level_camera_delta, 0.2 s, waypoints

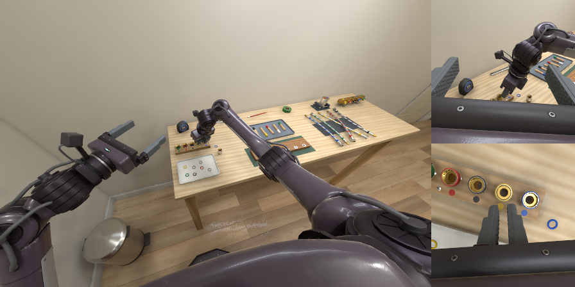R -81 569 534, -21 94 28, 80 0 60, 10. L -206 289 308, 45 7 89, 89 8 -45, 110. Camera 638, 0 74 67, 100 0 0

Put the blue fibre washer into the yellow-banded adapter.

R513500504498499499516 L500500500
